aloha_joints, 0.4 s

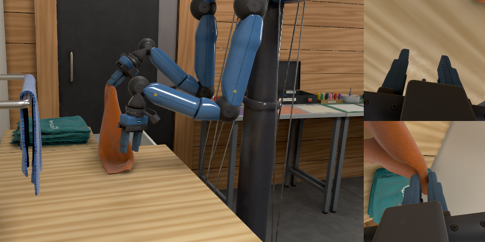R joints 16 -9 142 15 -90 -132, 465 -265 1113, 70 7 -71, 60 50 63, 13. L joints -14 3 106 -1 -102 -47, 468 125 940, 13 -1 -99, -86 -50 -11, 45. Torso joints 787. Base. Camera 765 1517 1384, -32 -92 -23, -95 32 4
[-0.241, 0.053, 1.855, -0.022, -1.774, -0.816, 0.48, 0.273, -0.164, 2.470, 0.255, -1.566, -2.297, 0.14, 0.787, 0.000, 0.000, 0.000]

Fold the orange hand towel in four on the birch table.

[-0.275, 0.095, 1.799, -0.028, -1.795, -0.819, 0.48, 0.376, -0.160, 2.427, 0.323, -1.581, -2.341, 0.07, 0.787, 0.000, 0.000, 0.000]
